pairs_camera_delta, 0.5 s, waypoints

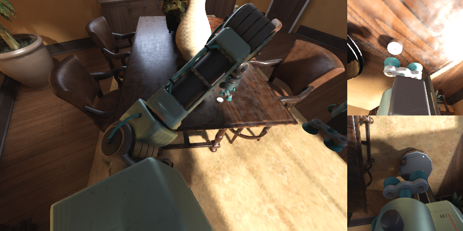R 333 48 316, 0 63 78, 48 68 -55, 40. L 282 -105 760, -1 63 77, 48 68 -55, 40. Camera 1512, 0 -63 -78

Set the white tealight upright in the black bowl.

R: position x=+0 y=+0 z=+0 | L: position x=+1 y=+26 z=+39 grip=-40
